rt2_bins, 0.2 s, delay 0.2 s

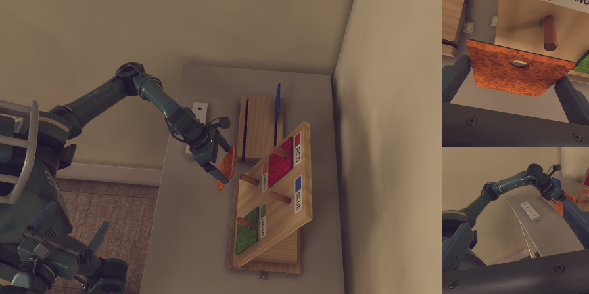R 257 -107 409, 26 96 -14, 96 -27 -5, 110. L 539 253 149, 57 0 -82, 0 -100 0, 103. Base. Camera 572 -624 1342, -3 62 -79, 100 8 2

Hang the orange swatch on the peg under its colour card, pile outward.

0 128 128 128 128 128 128 0 129 123 129 128 131 128 25 128 128 128
